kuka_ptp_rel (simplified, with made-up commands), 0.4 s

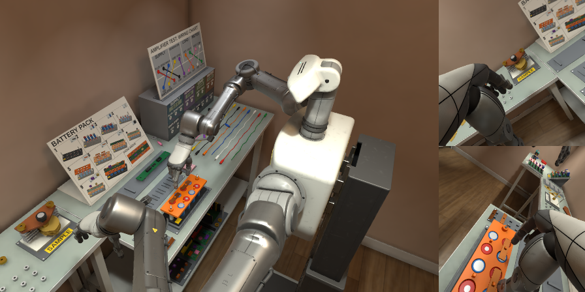R joints 74 52 -87 127 74 -39 7, 479 -13 132, -5 0 -100, 6 100 0, 45, tips 12 9 134, 17 92 136, 7 48 75, -11 44 67. L joints -15 97 6 144 54 -58 64, 464 401 248, 0 0 -100, -100 0 0, 104, tips 9 10 133, 25 -112 135, 7 -113 135, -11 -113 131. Torso joints 753. Base. Camera -19 739 1013, 33 -71 -62, -89 -46 5

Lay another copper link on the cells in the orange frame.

R: PTP_REL {A1 1.35, A2 -12.56, A3 0.80, A4 -4.03, A5 -9.14, A6 -3.79, A7 12.02}
R: GRIP(44.7)
R: SET_middle({middle_x 0.0, middle_y -0.5, middle_z 2.7})
R: SET_ring({ring_x -0.2, ring_y 0.1, ring_z 2.0})
L: PTP_REL {A1 0.06, A2 0.04, A3 -0.09, A4 0.16, A5 -0.16, A6 -0.08, A7 0.20}
